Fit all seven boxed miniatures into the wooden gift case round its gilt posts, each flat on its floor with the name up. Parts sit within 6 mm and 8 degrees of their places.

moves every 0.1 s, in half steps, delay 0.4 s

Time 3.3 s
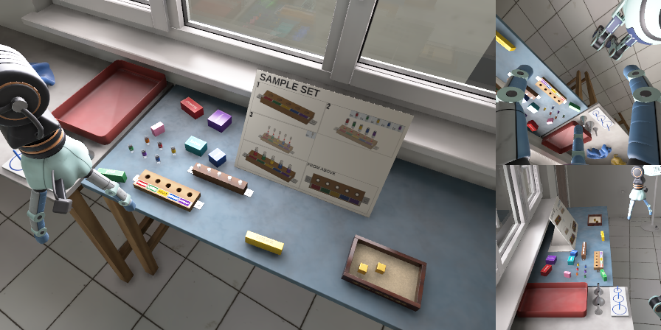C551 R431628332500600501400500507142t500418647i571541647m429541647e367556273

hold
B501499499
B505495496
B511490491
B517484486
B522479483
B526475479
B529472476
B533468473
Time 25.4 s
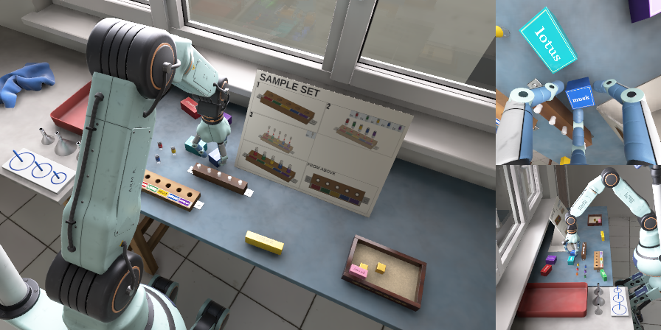C551 R480700421500600499600500501050t500467647i529516647m471516647e459577362

Rt500505498i494496497m506496497
hold
Ri495497498
hold
hold
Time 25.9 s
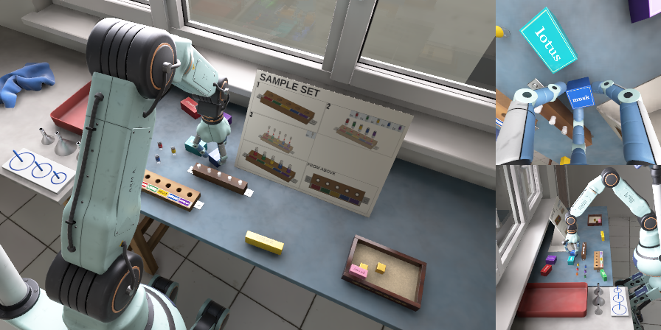C551 R480700421500600500600500501044t500471647i526515647m474515647e459577362

R500480500
R500456497
R502436491500502500500
R505430484500504500500
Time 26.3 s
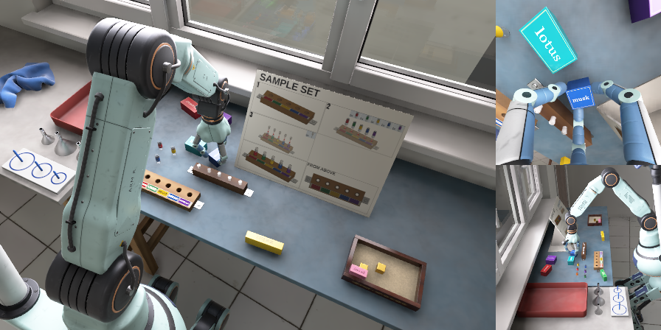C551 R480700421500600500600500501043t500471647i526515646m474515646e459577362

R506448477500506500500
R509474469500510500500
R522492456500514500500
R539498444501518498500
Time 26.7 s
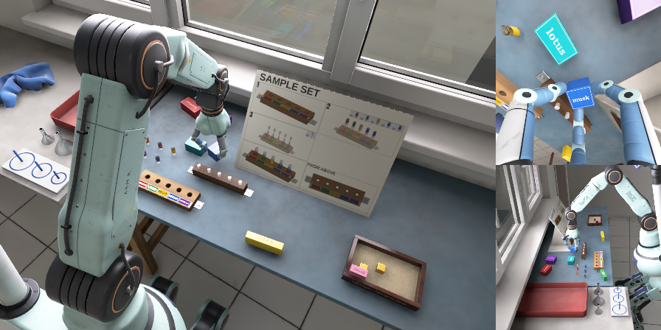C551 R480688419500600500600500500043t500471647i526515646m474515646e457572355

R558500433501522498500
R570500425501526498500
R576500423503528500500
R579498422502528501500
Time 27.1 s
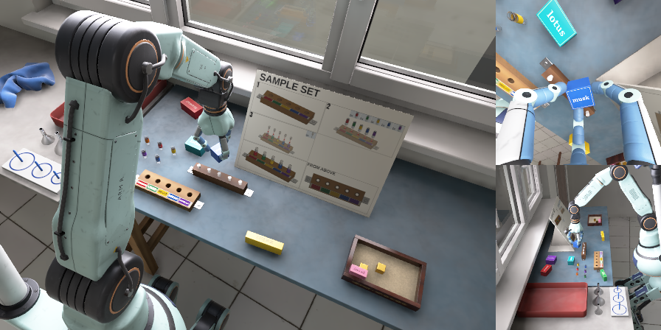C551 R485684410500600501599500490043t500471647i526515646m474515646e457567348

R581500424500528500500
R582500425500528497500
R581500426501528498500
R582500425501528498500
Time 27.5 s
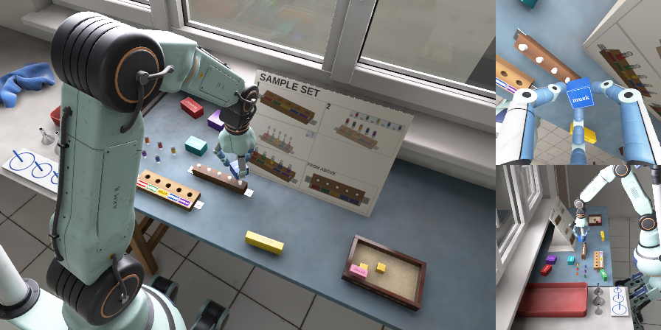C551 R500684396500600503596500473043t500471647i526515646m474515646e459565342

R581500426501528498500
R583500428501528498500
R584500429501528498500
R583502428500528500500
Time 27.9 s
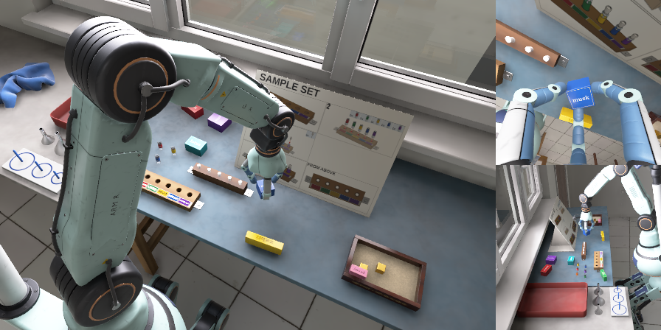C551 R518684380501600504588501453043t500471647i526515646m474515646e463565338

R583500428500528500500
R585500427501528498500
R583500430501526498500i496496499m505497499
R583500430503528500500
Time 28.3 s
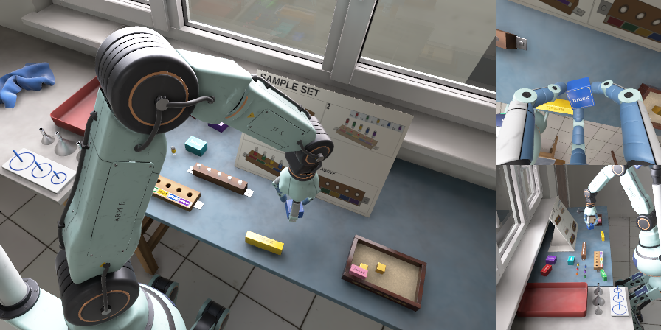C551 R538684363502600506575503433043t500471647i526515646m474515646e473567335

R586500430503528500500
R586500430500528500500
R583502430500526500500
R579502435503526500500
